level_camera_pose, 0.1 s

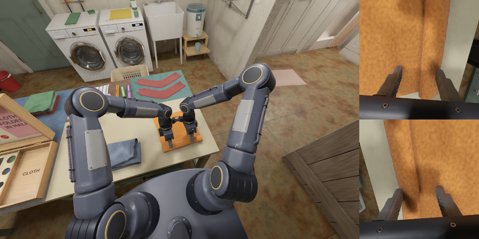R 63 708 356, 9 94 -32, -26 33 91, 55. L -59 709 318, 10 95 -31, 27 -33 -91, 55. Base. Head -16 56. Camera 1555, 0 83 56, 100 0 0
R516677339509594468474533591055 L485677330510595469527467409055 B500500500 E500500

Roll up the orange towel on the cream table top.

R516678340511593464474538589045 L485678330511592462526461412045
